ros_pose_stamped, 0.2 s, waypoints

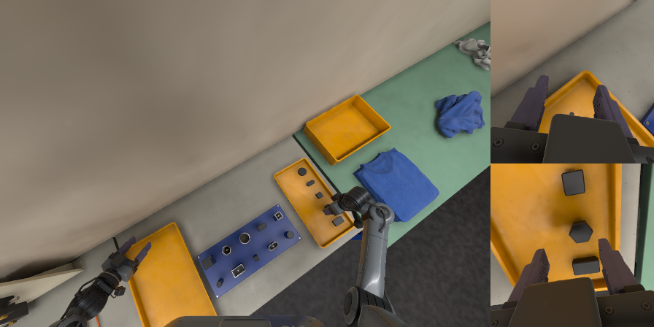R 343 -396 86, -1 0 -100, 51 -86 0, 64. L 194 405 170, 75 -25 -62, -31 -95 0, 59. Base. Head 0 69. Camera 216 0 971, 36 0 -93, 0 -100 0
right_pose: {position: {x: 0.3427, y: -0.3964, z: 0.0861}, orientation: {x: -0.964, y: -0.267, z: 0.003, w: 0.000}}
right_gripper: {position: 0.0643}
left_pose: {position: {x: 0.1940, y: 0.4048, z: 0.1703}, orientation: {x: 0.888, y: -0.142, z: 0.432, w: 0.070}}
left_gripper: {position: 0.0587}
base: {forward: 0.0000, left: 0.0000, turn_left: 0.000}
head: {pan: -0.001, tilt: 1.201}

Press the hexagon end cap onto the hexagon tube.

right_pose: {position: {x: 0.3492, y: -0.4065, z: 0.0656}, orientation: {x: -0.962, y: -0.273, z: -0.003, w: -0.002}}
left_pose: {position: {x: 0.1938, y: 0.4054, z: 0.1704}, orientation: {x: 0.887, y: -0.145, z: 0.432, w: 0.072}}
base: {forward: 0.0001, left: -0.0001, turn_left: 0.000}
